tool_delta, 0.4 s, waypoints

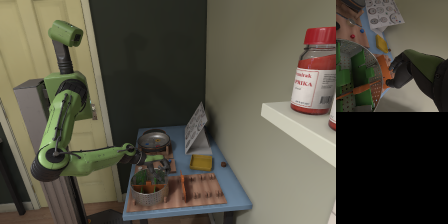R -52 597 746, 43 89 -17, 71 -21 67, 29, tips 15 25 125, 23 69 126, 6 69 125, -10 40 66. Base. Camera 720, -2 35 94, 100 5 0

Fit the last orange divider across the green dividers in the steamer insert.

R481555525530494547499t500500500i500500500m500499500r500500500 B500500500
